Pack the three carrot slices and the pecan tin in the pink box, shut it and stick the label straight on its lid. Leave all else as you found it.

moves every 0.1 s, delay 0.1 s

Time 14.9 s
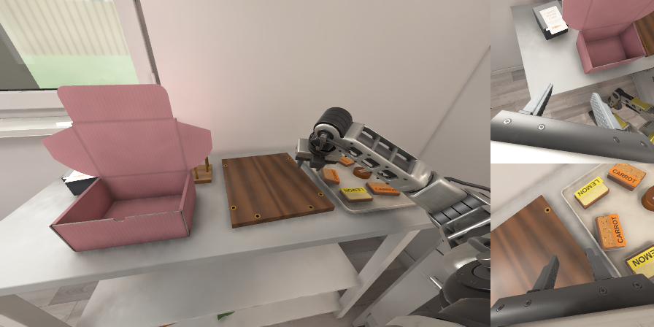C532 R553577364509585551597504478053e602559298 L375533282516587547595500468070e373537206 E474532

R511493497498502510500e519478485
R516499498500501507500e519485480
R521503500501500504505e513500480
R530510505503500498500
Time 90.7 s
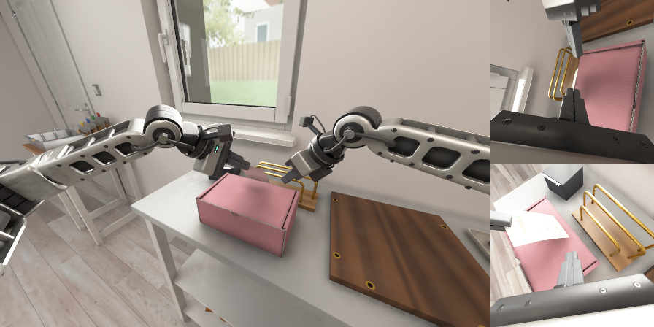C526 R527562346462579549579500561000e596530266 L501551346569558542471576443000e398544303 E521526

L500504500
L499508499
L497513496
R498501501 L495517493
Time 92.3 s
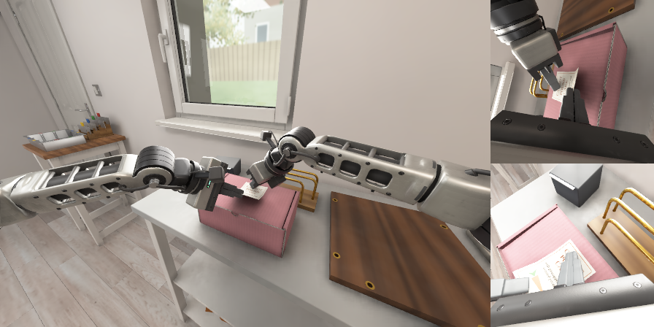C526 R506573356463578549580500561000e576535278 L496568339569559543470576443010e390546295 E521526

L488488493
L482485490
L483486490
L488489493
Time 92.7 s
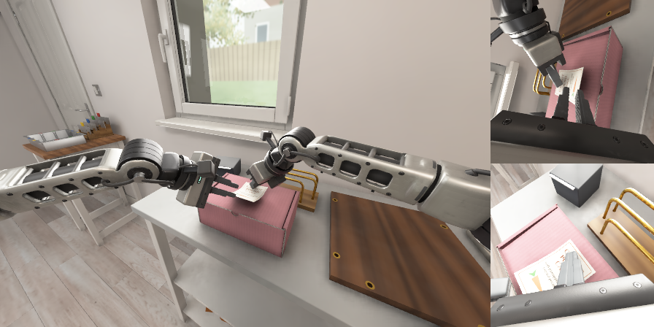C526 R506573356463578549580500561000e577535278 L490561335569559543470576443012e385542288 E521526

L494495497500500500500
L498499500
hold
hold
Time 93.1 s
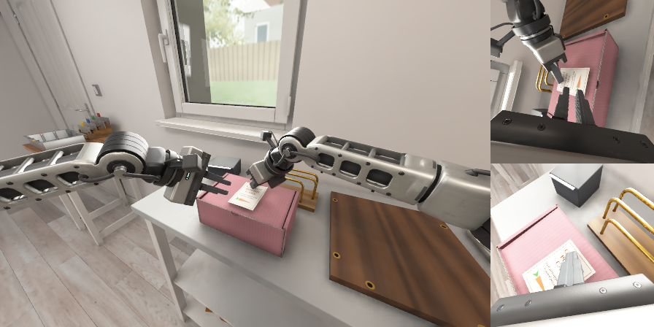C526 R506573356463578549580500561000e576535278 L488560334569559543470577443012e384541286 E521526

R499499498 L493498503500500500507
R497494493 L485494505500500500529
R490494482 L473488507
R487500475 L464484510500500500521
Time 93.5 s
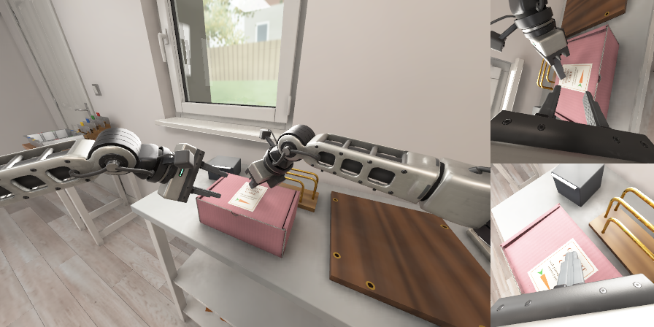C526 R503571352463579549580500561000e577533277 L481557335569559543470577443041e380538279 E521526

R492507482 L459483512
R497509494 L461484511500500500507
R500507499 L471488508
L481492506
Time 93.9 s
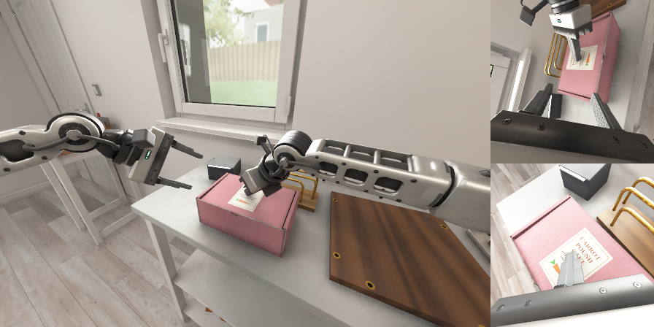C526 R501573348463578550580500560000e579533277 L465550340569558543471577443069e376534268 E521526

L491497504
R499504500
R498499498 L500500500
R496494493
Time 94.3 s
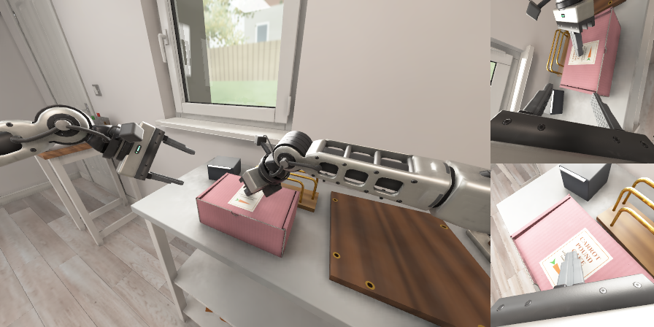C526 R501573347463579549580500560000e579533276 L463549341569559543470577443069e376534267 E521526

R491494483 L500500500
R488501475
R491508482
R497509494
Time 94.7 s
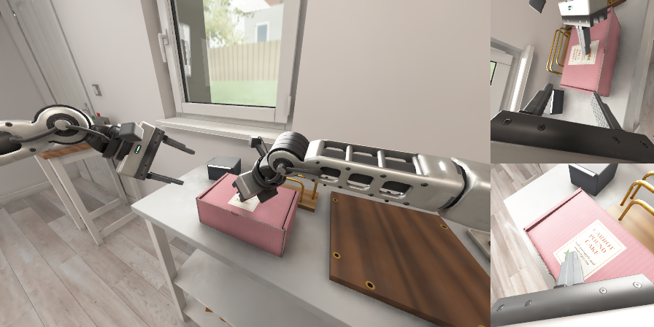C526 R497573339463579549580500561000e580532276 L463549341569559543470577443069e376534267 E521526

R500506500
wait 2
R500500500
R501494500499500500511
R502481498
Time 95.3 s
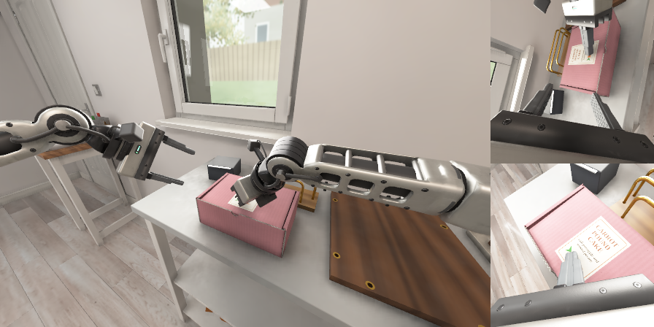C526 R497573339463579549580500561000e580532276 L463550341569559543470577443069e376534267 E521526

R504469495500500500536e505481495
R507461491
R510457488500500500525
R511457487
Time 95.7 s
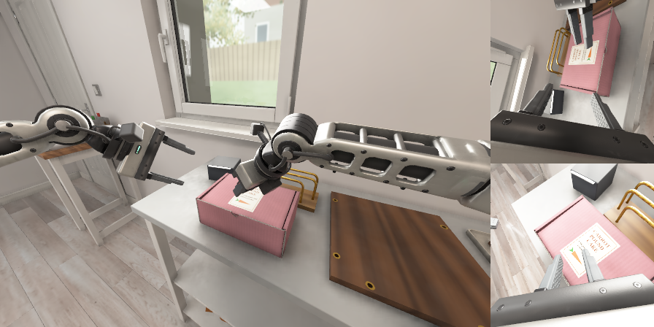C526 R499559336462579549580500560051e583523273 L463550341569559543470577443069e376534267 E521526

R510460487500499500509
R507470490
R504481494
R502491498
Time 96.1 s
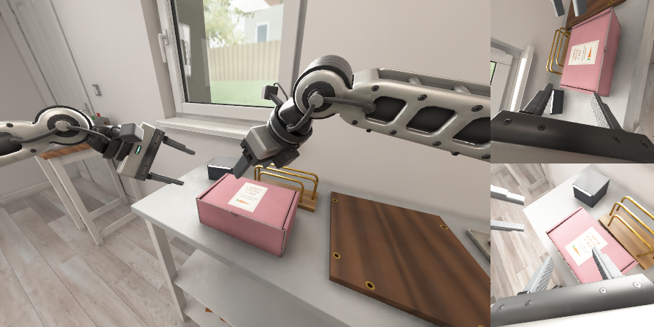C526 R503544331462579549579500561070e585517270 L463550341569559543470577443069e376534267 E521526

hold
hold
hold
hold
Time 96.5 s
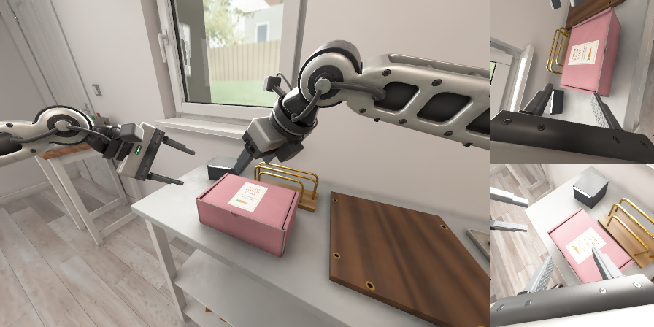C526 R503542331462579549579500561070e585516270 L463550341569559543470577443069e376534267 E521526

hold
hold
hold
hold
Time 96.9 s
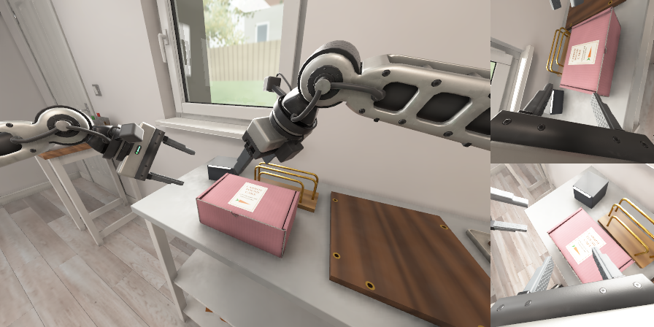C526 R503542331462579549579500561070e585516270 L463550341569559543470577443069e376534267 E521526

hold
hold
hold
hold
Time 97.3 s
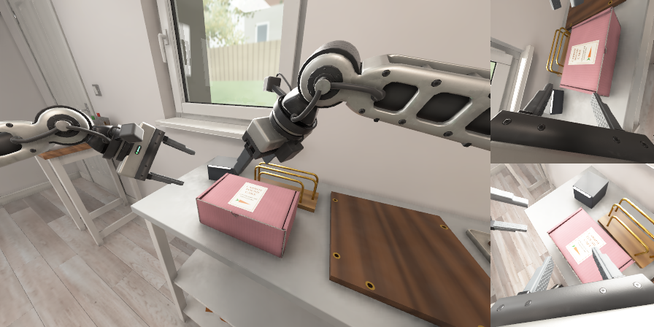C526 R503542331462579549579500561070e585516270 L463550341569559543470577443069e376534267 E521526

done
